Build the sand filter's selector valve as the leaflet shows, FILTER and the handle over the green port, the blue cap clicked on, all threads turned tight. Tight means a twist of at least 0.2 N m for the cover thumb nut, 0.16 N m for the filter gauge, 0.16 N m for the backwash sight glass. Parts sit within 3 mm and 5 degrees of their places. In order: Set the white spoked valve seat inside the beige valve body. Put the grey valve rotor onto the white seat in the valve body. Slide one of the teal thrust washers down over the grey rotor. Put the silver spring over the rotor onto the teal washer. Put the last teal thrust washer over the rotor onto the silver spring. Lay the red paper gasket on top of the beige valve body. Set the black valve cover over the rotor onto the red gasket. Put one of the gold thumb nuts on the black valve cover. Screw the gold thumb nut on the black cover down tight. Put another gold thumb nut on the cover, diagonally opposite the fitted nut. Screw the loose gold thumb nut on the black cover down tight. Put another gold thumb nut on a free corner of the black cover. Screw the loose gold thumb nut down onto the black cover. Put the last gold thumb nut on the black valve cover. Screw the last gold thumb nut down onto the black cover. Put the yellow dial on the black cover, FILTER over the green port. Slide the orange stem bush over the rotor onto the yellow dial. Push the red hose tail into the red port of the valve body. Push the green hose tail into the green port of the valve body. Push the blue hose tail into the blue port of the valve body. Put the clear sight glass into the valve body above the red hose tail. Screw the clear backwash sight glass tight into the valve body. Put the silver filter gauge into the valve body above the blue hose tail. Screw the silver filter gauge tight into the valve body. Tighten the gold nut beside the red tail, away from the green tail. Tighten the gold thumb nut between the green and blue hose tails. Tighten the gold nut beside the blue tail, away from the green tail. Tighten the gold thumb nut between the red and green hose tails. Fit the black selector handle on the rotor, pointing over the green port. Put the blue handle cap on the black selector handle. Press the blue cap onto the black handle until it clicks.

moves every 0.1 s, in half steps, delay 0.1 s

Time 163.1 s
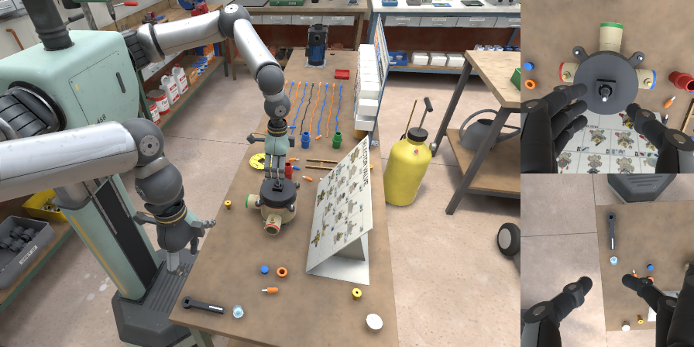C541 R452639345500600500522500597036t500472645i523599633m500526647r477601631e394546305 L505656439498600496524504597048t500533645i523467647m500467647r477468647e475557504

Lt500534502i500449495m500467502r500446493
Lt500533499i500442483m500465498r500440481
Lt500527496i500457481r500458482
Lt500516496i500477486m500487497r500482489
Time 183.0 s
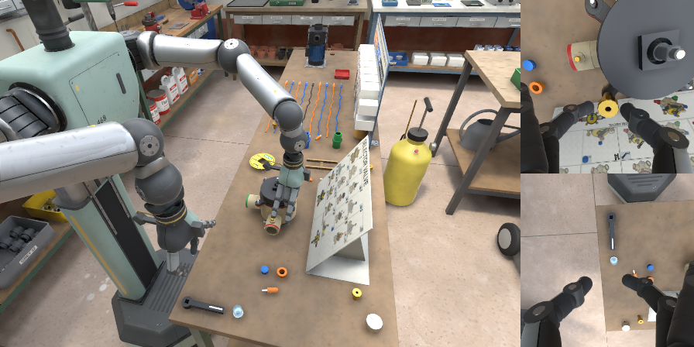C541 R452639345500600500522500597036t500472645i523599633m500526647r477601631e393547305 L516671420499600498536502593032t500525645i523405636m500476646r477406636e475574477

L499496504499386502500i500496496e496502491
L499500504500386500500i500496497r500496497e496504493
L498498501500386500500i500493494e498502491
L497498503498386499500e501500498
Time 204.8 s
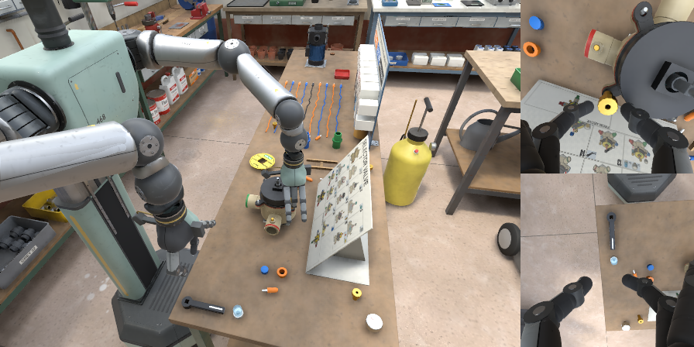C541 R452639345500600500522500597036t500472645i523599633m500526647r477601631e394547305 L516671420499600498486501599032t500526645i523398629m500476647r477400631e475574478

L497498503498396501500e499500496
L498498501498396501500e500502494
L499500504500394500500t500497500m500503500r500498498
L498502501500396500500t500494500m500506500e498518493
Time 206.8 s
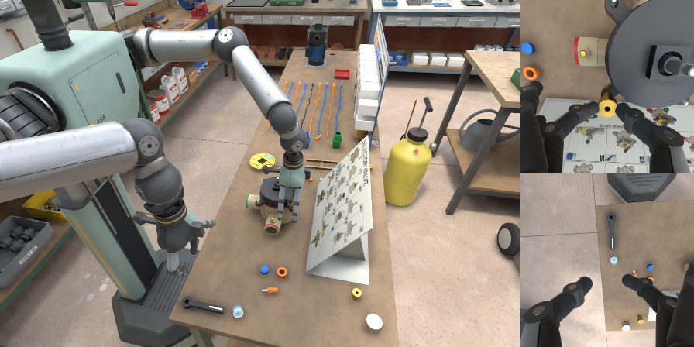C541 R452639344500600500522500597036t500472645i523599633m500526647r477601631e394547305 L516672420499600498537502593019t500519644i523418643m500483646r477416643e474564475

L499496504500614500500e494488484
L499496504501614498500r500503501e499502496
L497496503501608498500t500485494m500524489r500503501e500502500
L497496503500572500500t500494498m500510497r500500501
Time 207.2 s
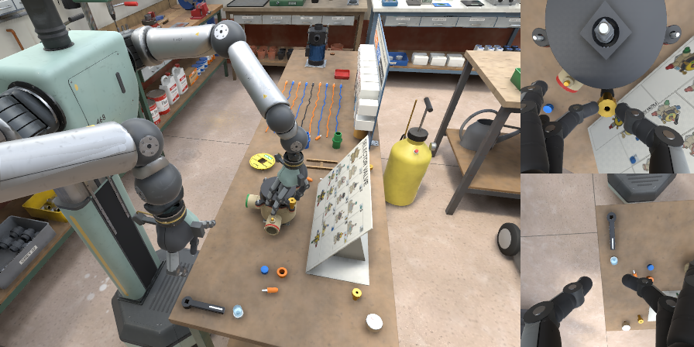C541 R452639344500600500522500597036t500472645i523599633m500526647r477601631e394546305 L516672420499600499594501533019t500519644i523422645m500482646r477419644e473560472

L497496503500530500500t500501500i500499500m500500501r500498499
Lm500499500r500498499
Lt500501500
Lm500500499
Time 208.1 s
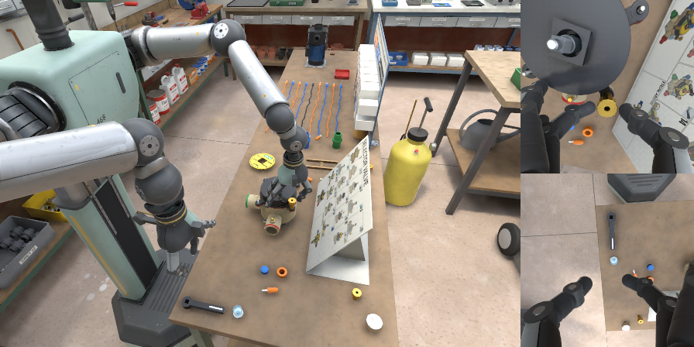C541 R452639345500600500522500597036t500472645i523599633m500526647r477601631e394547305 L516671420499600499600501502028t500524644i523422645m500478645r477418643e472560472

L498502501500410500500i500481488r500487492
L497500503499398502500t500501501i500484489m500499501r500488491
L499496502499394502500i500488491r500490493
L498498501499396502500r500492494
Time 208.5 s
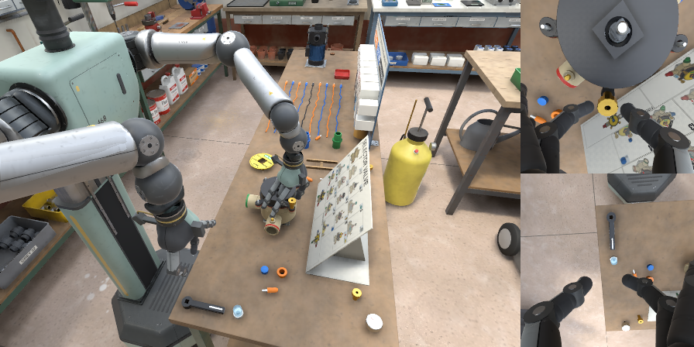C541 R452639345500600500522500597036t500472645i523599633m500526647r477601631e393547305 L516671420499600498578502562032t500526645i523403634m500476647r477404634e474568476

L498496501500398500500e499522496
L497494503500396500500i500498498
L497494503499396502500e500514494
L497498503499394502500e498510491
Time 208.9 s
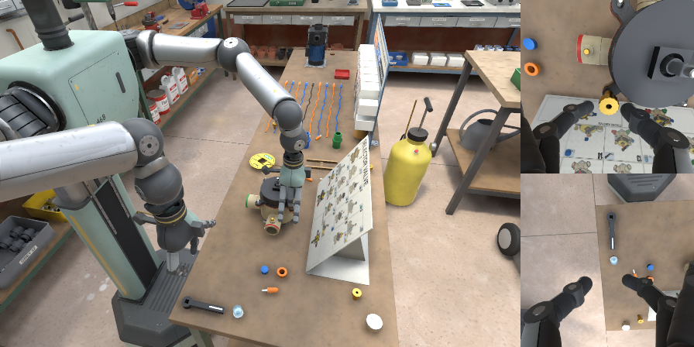C541 R452639344500600500522500597036t500472645i523599633m500526647r477601631e394546305 L516671420499600498511502599032t500526645i523398630m500476647r477397629e475573477

L499496502500396500500
L498498501500396500500e499504496
Re503498503 L497500503498396499500e499498496
L497498503500396500500e496500491
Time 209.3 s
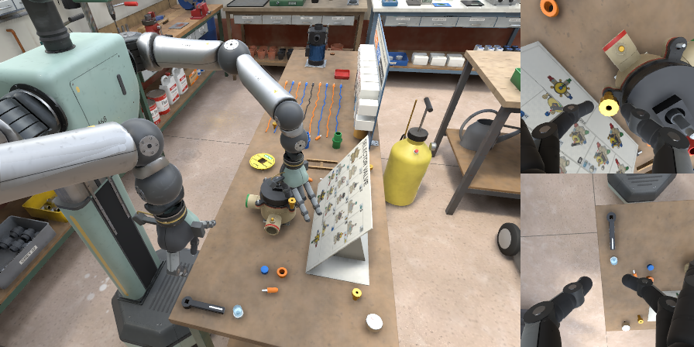C541 R452639345500600500522500597036t500472645i523599633m500526647r477601631e393547305 L516671420499600499438501579032t500526645i523398629m500476647r477397629e475575477

L499498504498396501500t500498500m500503500e500500492
L497506505498396501500t500495500m500505500
L497504503500412500500m500505500
L497502503500452500500t500495500m500505500
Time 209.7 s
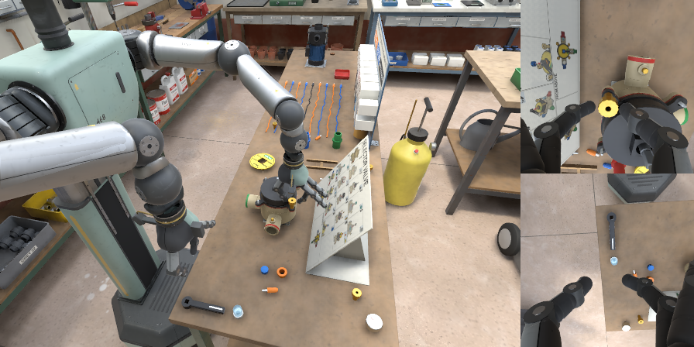C541 R452639344500600500522500597036t500472645i523599633m500526647r477601631e394546305 L516671420499600498401499514027t500524645i523398629m500479647r477398629e475575478

L498498501500484500500t500498500m500504499
L497498503500498500500t500492498i500503503m500513496r500502502
L497498503500518500500t500485494i500506505m500523490r500505504e499488489
L497498503500562500500t500480491m500529485r500508506
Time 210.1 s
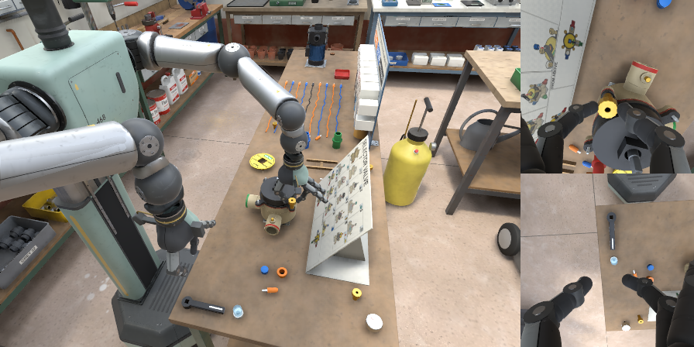C541 R452639344500600500522500597036t500472645i523599633m500526647r477601631e394546305 L516672420499600498400499502021t500521645i523398630m500482646r477398630e475577477

L497496503500596500500t500483493i500506505m500526488r500507506
L497496503501610498500t500483493i500506505r500506505
L499496504499612498500i500507505m500525489r500507505
L499496504500612500500i500507505
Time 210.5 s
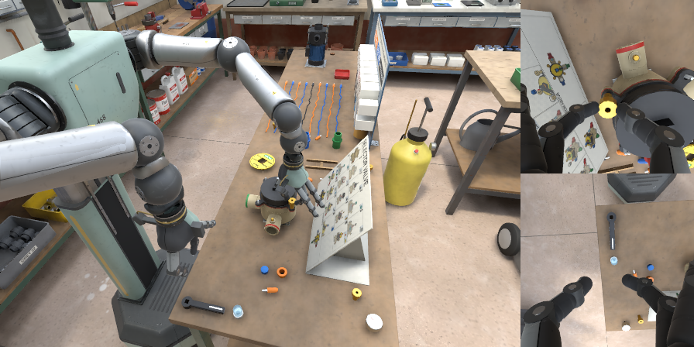C541 R452639344500600500522500597036t500472645i523599633m500526647r477601631e394546305 L516672420499600499425500566019t500520644i523405636m500483646r477406636e475572477

L499496502500610500500t500484494m500524489
L499496502501612498500i500505503r500504503
L499496502499612498500m500523490r500505503
L501496502501612498500t500485494r500504502e497488489
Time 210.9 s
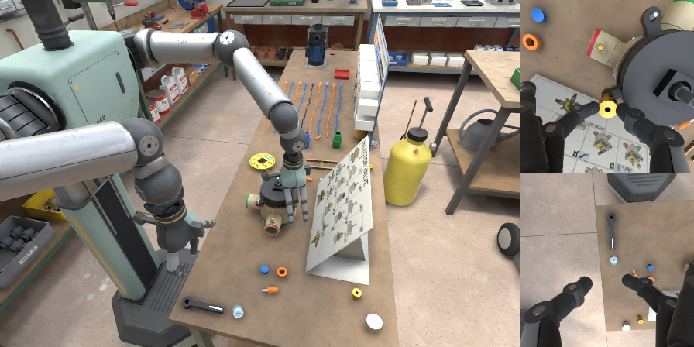C541 R452639345500600500522500597036t500472645i523599633m500526647r477601631e394546305 L516672420499600498497501600019t500520644i523412641m500483646r477412640e474568475

L499496502501612498500i500504502m500522490r500501500e500498494
L499496502501612498500t500485495r500501500e498506493
L499496502500596500500t500491497i500502501m500514495
L500496500500554500500t500498499i500498499m500503499r500501501
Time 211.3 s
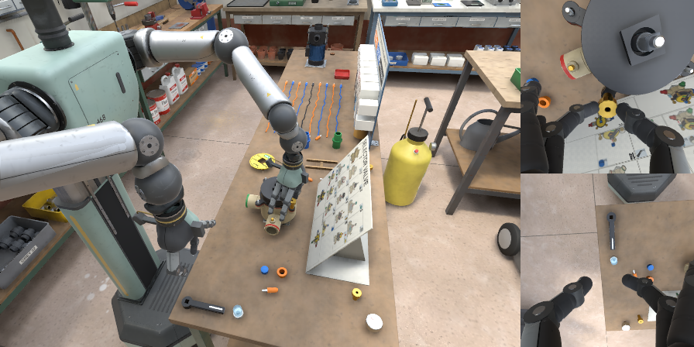C541 R452639345500600500522500597036t500472645i523599633m500526647r477601631e394546305 L516672420499600499571502570019t500520644i523416643m500483646r477415642e474566475

L500496500t500501500m500499500
hold
Lt500501500
Lt500501500m500500499
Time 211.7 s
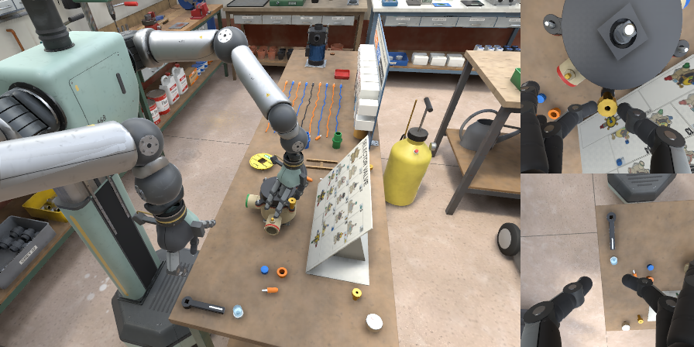C541 R452639345500600500522500597036t500472645i523599633m500526647r477601631e393546305 L516672420499600499581502559023t500521645i523414642m500481647r477416643e474565474

Lt500504500m500497500
Lt500505500m500496500
hold
L497498503498498499500t500502500i500492495m500497500r500491494
L497498505498464499500i500489492r500490493
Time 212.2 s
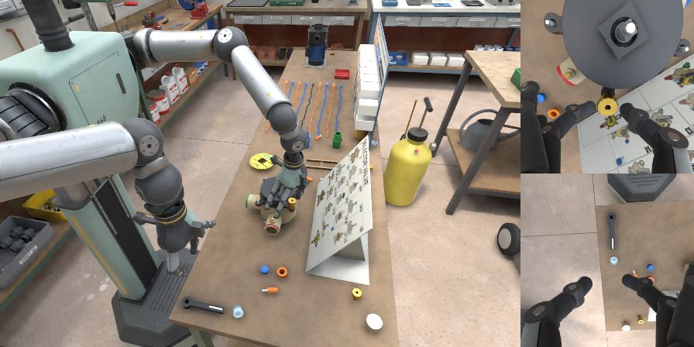C541 R452639344500600500522500597036t500472645i523599633m500526647r477601631e393546305 L516672420499600499581502559030t500525645i523414642m500478646r477416643e474565474

L497498505500418500500i500487490r500489493
L497496505499394502500r500489492
L497494503499390502500i500493494r500491493
L497494503499388502500r500494494
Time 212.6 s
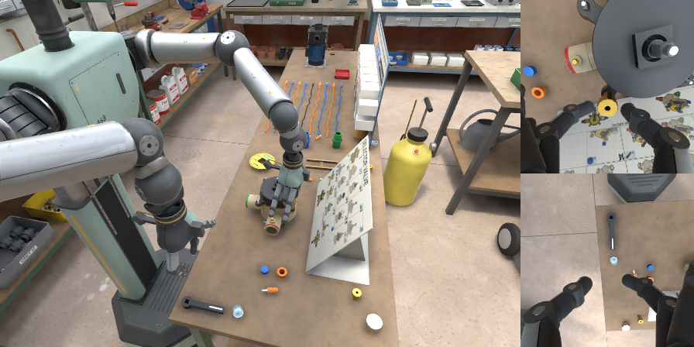C541 R452639345500600500522500597036t500472645i523599633m500526647r477601631e393546305 L516671420499600498543502590032t500526645i523402633m500476646r477404635e475569477

L498496501500388500500i500497498
L499498504500388500500r500497497e499518496
L497500503499388502500e498510491
L498498501499390502500r500496496e497502489
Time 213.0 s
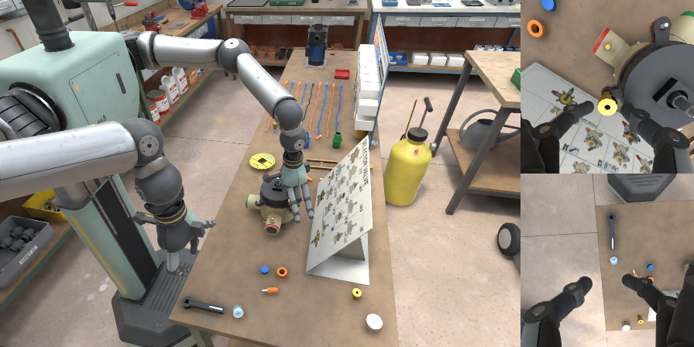C541 R452639345500600500522500597036t500472645i523599633m500526647r477601631e393546305 L516671420499600498461501592032t500526645i523397629m500476646r477401633e475574478

L498500501500390500500m500501500e497500489
L497500503500390500500t500496500m500504500r500497497
L497502503498390499500m500505500e500520500
L497506505498424499500t500496500
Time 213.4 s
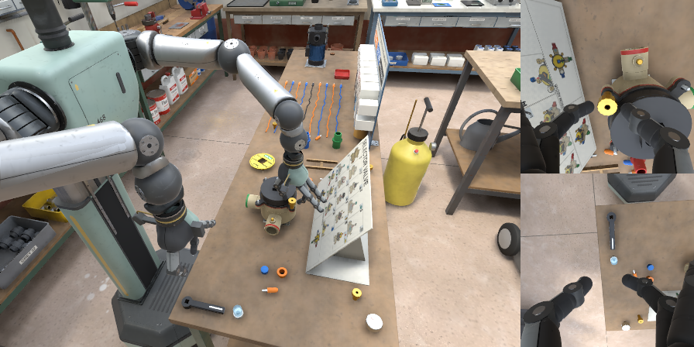C541 R452639344500600500522500597036t500472645i523599633m500526647r477601631e394546305 L516671420499600499406500534031t500526645i523397629m500477646r477401633e475575478

L498500501500468500500t500496500m500504500
Lt500497499m500505498
L498498501500504500500t500490497i500503502m500516494r500499499
L497498503500538500500t500483493i500506505m500526488r500502501
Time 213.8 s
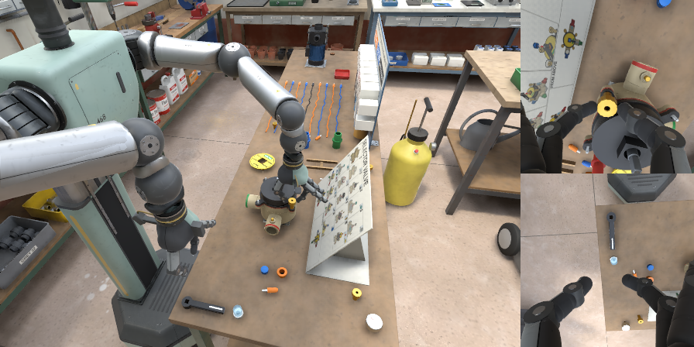C541 R452639345500600500522500597036t500472645i523599633m500526647r477601631e394546305 L516672420499600499400499500023t500521645i523398629m500481647r477401633e475577478

L497498503500578500500t500481492i500507505m500530486r500505504
L497496503500600500500t500481492i500506505r500505504
L497496503499604498500i500506505r500504503e500474494
Re506504502 L497496503499606498500i500507504m500529486
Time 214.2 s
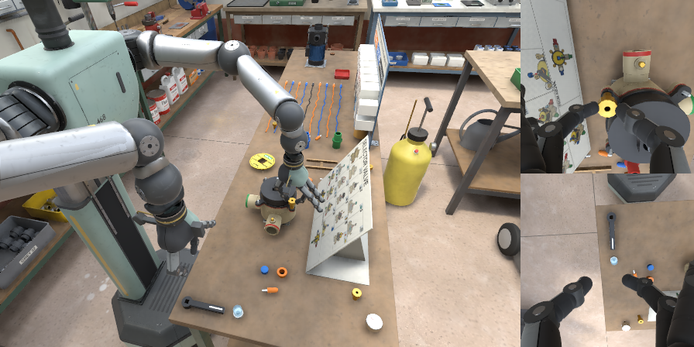C541 R452639345500600500522500597036t500472645i523599633m500526647r477601631e394546305 L516672420499600499411500546019t500519644i523404635m500483646r477408638e475575477

L497496503500606500500i500507505r500502501e498474485
L497498503500606500500
L497496503501606498500i500507504r500501501
L497496503501604498500i500505503r500504502
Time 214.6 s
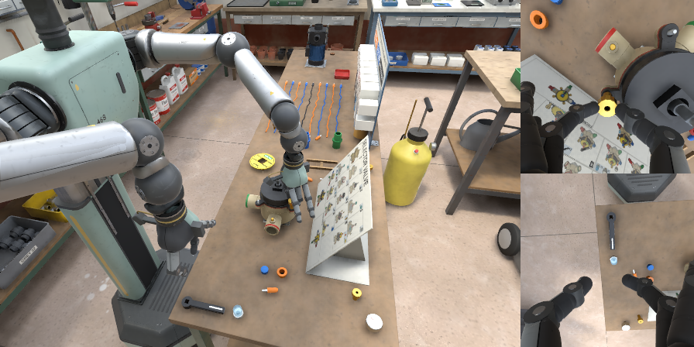C541 R452639345500600500522500598036t500472645i523599633m500526647r477601631e393547305 L516672420499600498470501596018t500519644i523411640m500483646r477411640e474568476

L497498503501606498500e497492489
L497496503500604500500t500483493i500503502m500528486r500503502e500500494
L497498503500602500500t500485494i500502501m500524489r500502501e501504496
L497498503501570498500t500494498i500501500m500511496r500501500
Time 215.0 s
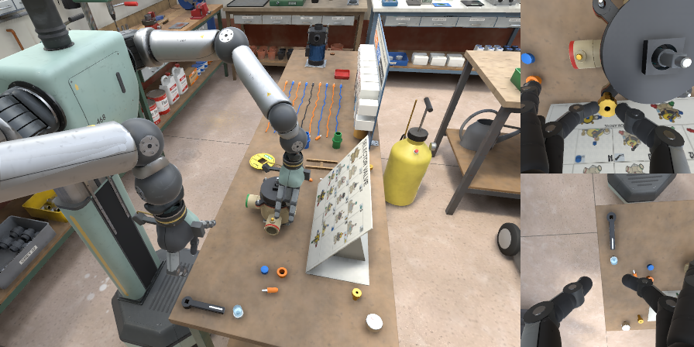C541 R452639344500600500522500597036t500472645i523599633m500526647r477601631e394546305 L516672420499600498546502589018t500519644i523416643m500483646r477414642e474565475

L497496503500530500500t500501500i500499499m500500501r500499499
Li500498499m500499500r500498499
hold
Lt500501500m500500499
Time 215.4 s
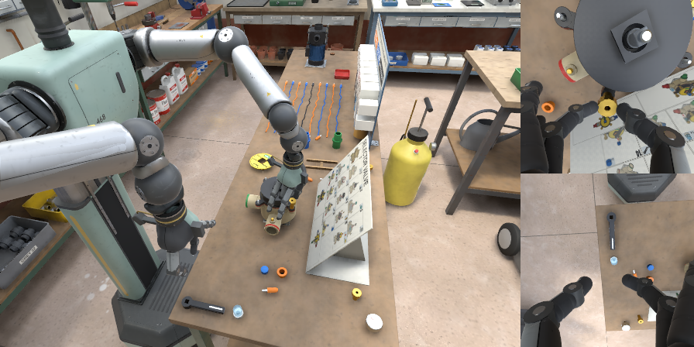C541 R452639345500600500522500597036t500472645i523599633m500526647r477601631e394546305 L516671420499600498572502570022t500521644i523417643m500481647r477414641e474565475

Lt500502500m500498500
Lt500504500m500497500
hold
Li500494496m500497500r500495497
Li500489493r500490493
Lt500501501i500486490m500498500r500488491
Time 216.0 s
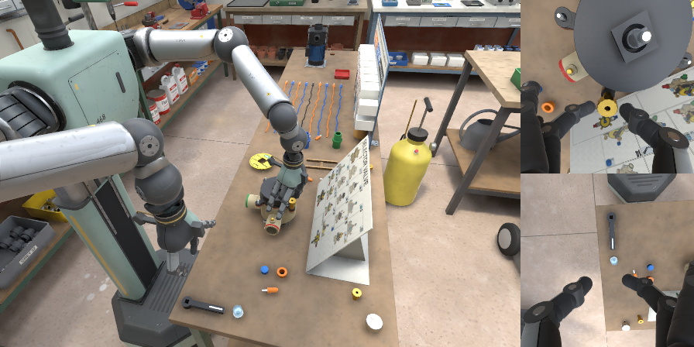C541 R452639345500600500522500597036t500472645i523599633m500526647r477601631e394546305 L516671420499600499572502570029t500524644i523413641m500477646r477411640e474565475

Lt500501501i500489492r500490492
Lr500493494
Lt500501500i500493494r500495496
L497498503500498500500i500496496
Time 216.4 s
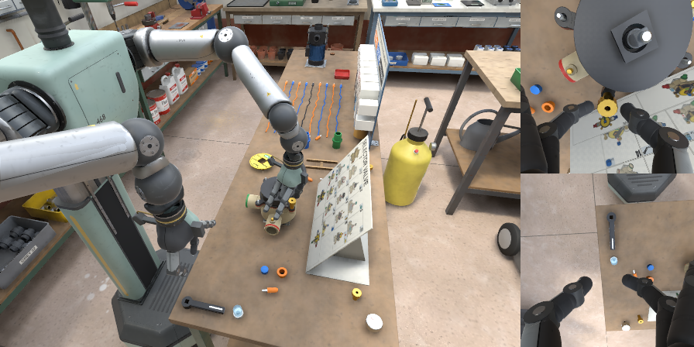C541 R452639345500600500522500597036t500472645i523599633m500526647r477601631e394546305 L516672420499600498572502570032t500526645i523401633m500476647r477400631e474565475

L497498503500464500500i500497497
L499496502498424499500t500499500m500501500
L499500504500434500500t500497499i500499499m500505499
L499506504500468500500t500499500m500501500
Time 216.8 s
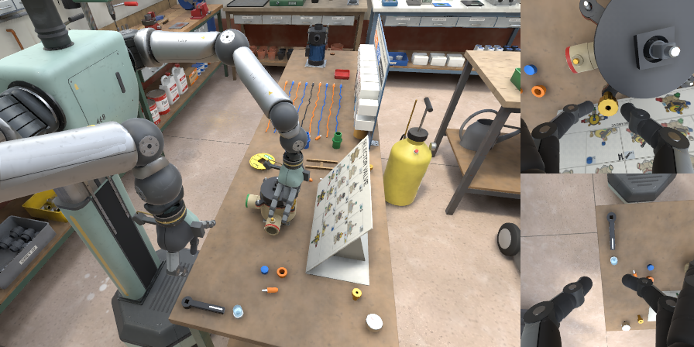C541 R452639344500600500522500597036t500472645i523599633m500526647r477601631e394546305 L516671420499600498544502590032t500526645i523398629m500476647r477397629e474567476

L496508501t500497500m500503500
Lt500496500m500504500
Lm500504500
Lt500496500m500504500
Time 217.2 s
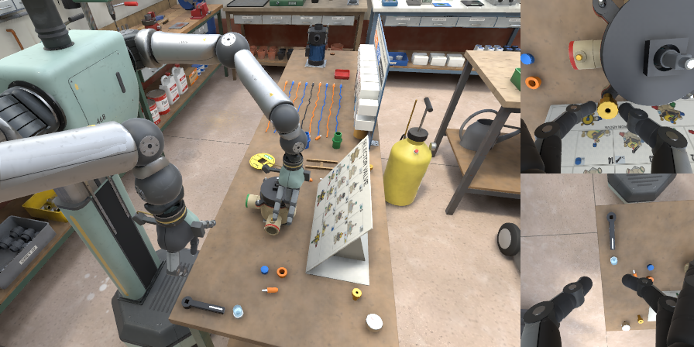C541 R452639344500600500522500597036t500472645i523599633m500526647r477601631e394546305 L516673420499600498538502593025t500523645i523398629m500480646r477397629e474569476

Lt500492498i500501501m500513496r500501501
Lt500481492i500505505m500529486r500504503
Lt500471485i500506505m500542473r500507506
L499498504500502500500i500506505m500541474r500507505
L499496502500518500500t500471485i500506505m500541474r500506505
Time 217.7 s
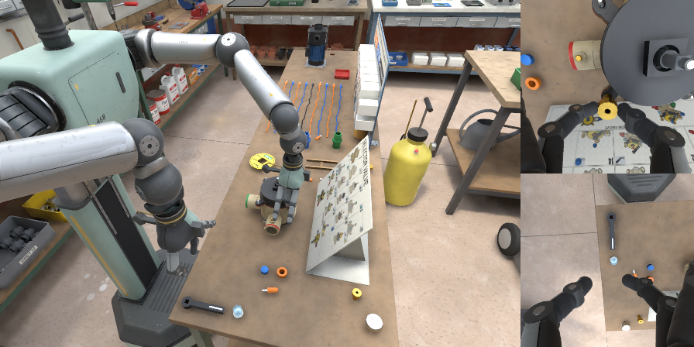C541 R452639345500600500522500597036t500472645i523599633m500526647r477601631e394546305 L516673420499600498538502592020t500520644i523402633m500483646r477402633e474569476

L499496502501536498500i500506505r500506505
L499496502501546498500i500507505r500507504
L497496503500548500500t500472486r500506504
L497496503500532500500r500505503
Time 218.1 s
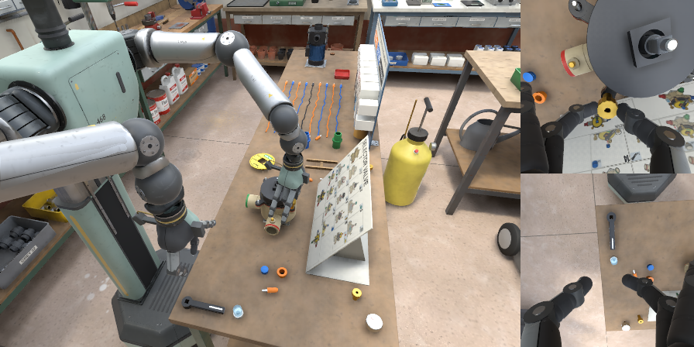C541 R452639344500600500522500597036t500472645i523599633m500526647r477601631e394546305 L516673420499600499561502579018t500519643i523409639m500483645r477410639e474568475

L497496503500514500500i500503502r500507504
Li500504502r500506503
hold
Lm500541474r500504502
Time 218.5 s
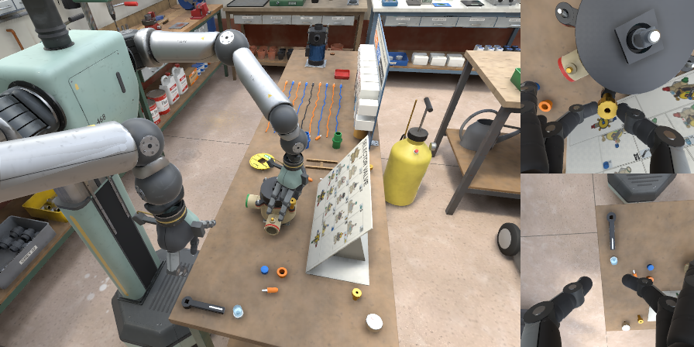C541 R452639345500600500522500597036t500472645i523599633m500526647r477601631e394546305 L516673420499600498569502573018t500519643i523415642m500483645r477418643e474567475

Li500504502r500504502
hold
L497494503i500504502r500503501
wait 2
L497494503500522500500i500503501
L497494503501542498500
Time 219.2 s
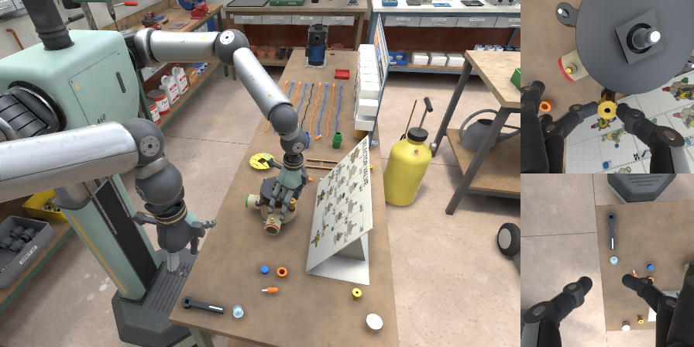C541 R452639344500600500522500597036t500472645i523599633m500526647r477601631e394546305 L516673420499600498570502572018t500519643i523419644m500483645r477422645e474567475

L497494503499550498500e499498498
L497494503498546499500
L497494503500530500500
hold
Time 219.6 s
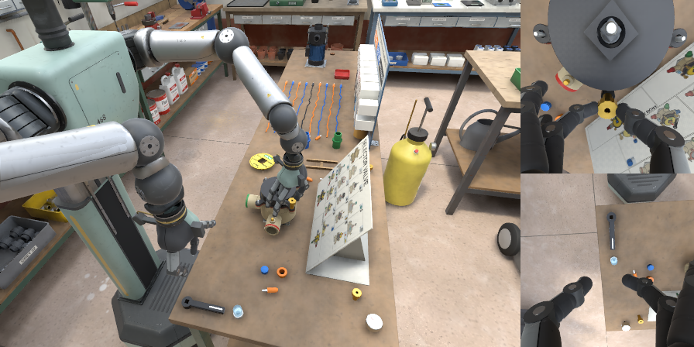C541 R452639345500600500522500597036t500472645i523599633m500526647r477601631e394547305 L516673420499600498589502545018t500519643i523422645m500483645r477422645e474566475

hold
L497496503501520498500e499508496
L497496503501540498500
L497494503500548500500e501502496
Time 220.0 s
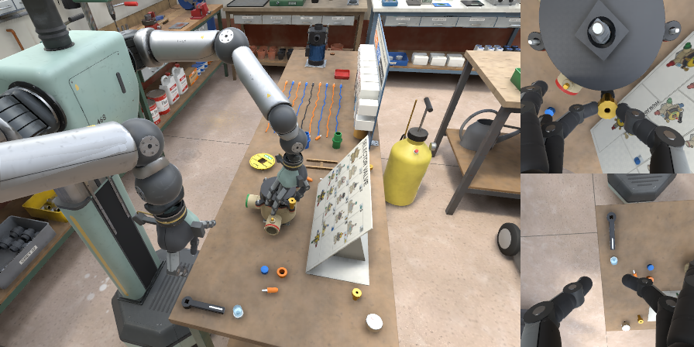C541 R452639344500600500522500597036t500472645i523599633m500526647r477601631e394547305 L516673420499600498594501534018t500519643i523422645m500483645r477422645e474566475

L497494503500544500500e499510496
L497496503500528500500
hold
hold
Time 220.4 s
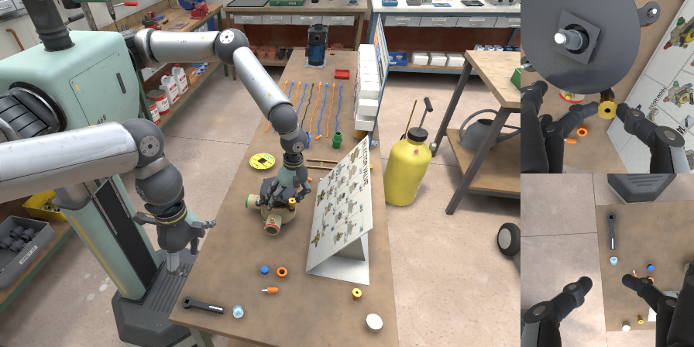C541 R452639345500600500522500597036t500472645i523599633m500526647r477601631e393547305 L516673420499600498600502510018t500519644i523422645m500483645r477422645e474566475

hold
L497494503t500485495m500523490
L497494503501500498500t500500501m500501500
L497494503501498498500t500501500m500499500
L497494503
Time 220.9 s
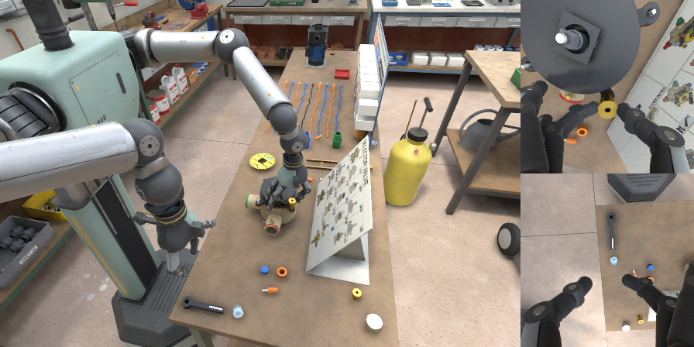C541 R452639345500600500522500597036t500472645i523599633m500526647r477601631e393547305 L516672420499600499599501511021t500521645i523422645m500482646r477422645e474566475

L497494503500498500500t500500499m500500499
Lt500500499m500500499
Lt500502499m500498500
Lt500503499m500497500
Lm500498500
Lt500502500i500491495m500497500r500491495
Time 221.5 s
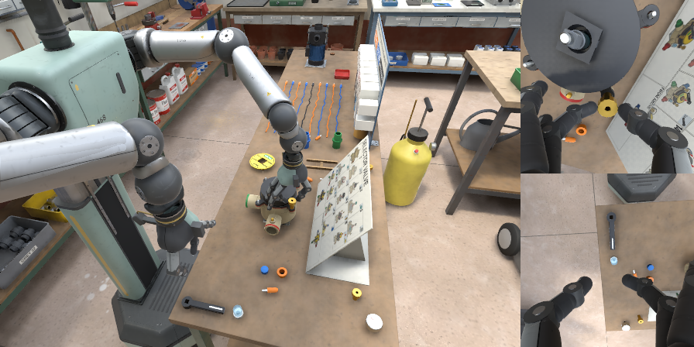C541 R452639345500600500522500597036t500472645i523599633m500526647r477601631e394547305 L516672420499600499599501512027t500523643i523422645m500479646r477422645e474566475

Lt500501501i500484491r500486492
Li500483490m500498501r500486492
Lt500501501i500485490m500498501r500488492
L499500502t500501501i500490492r500490493
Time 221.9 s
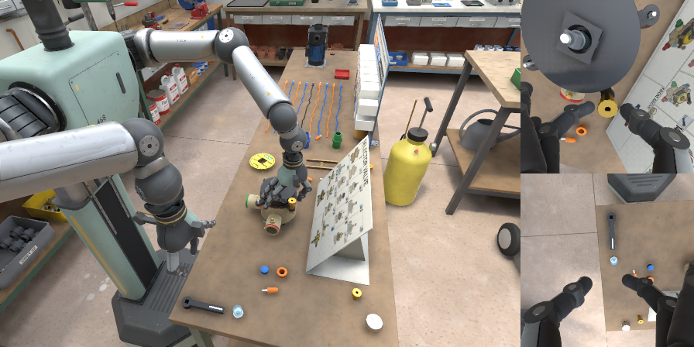C541 R452639345500600500522500597036t500472645i523599633m500526647r477601631e394547305 L516672420499600499599501512031t500525644i523407637m500477646r477409638e474566475

Li500493494r500492494
Lr500494496
L497498503i500497498r500495497
hold
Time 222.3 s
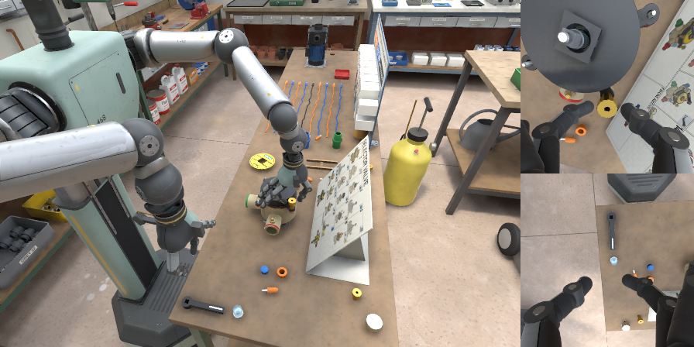C541 R452639345500600500522500597036t500472645i523599633m500526647r477601631e394547305 L516672420499600499599501512032t500526645i523399630m500476647r477400631e474566475

L497496503498478499500r500499499
L498492501498442499500r500499499
L498492501499416502500
L498496501499406502500
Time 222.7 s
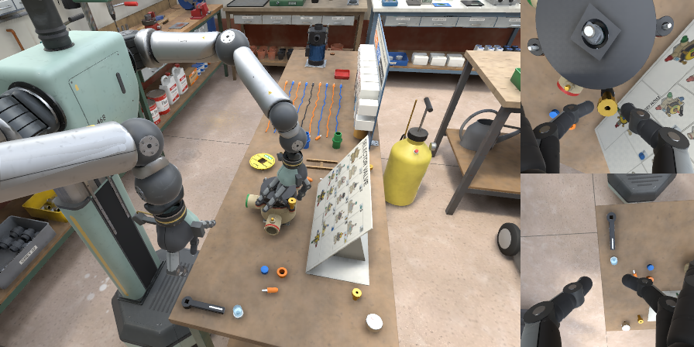C541 R452639345500600500522500597036t500472645i523599633m500526647r477601631e394547305 L516671420500600498592501539032t500526645i523397629m500476647r477399631e474567476

L497500503499406502500
L497498503500406500500
L498500501500428500500t500498500m500503500r500499499
L498508501500466500500t500494498i500502501m500510497r500501500
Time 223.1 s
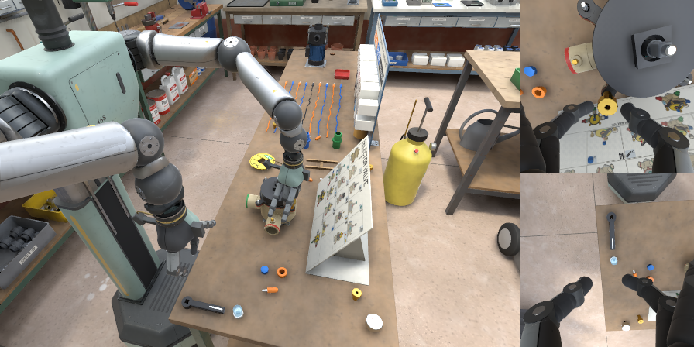C541 R452639345500600500522500597036t500472645i523599633m500526647r477601631e394547305 L516671420499600498546502589032t500526645i523397629m500476647r477399630e475573478

L498508501500490500500t500497500i500501500m500503500r500499499
Lt500496500i500500499m500504500r500498498
Lt500501501m500498501
Lt500490497i500500501m500516494r500498498
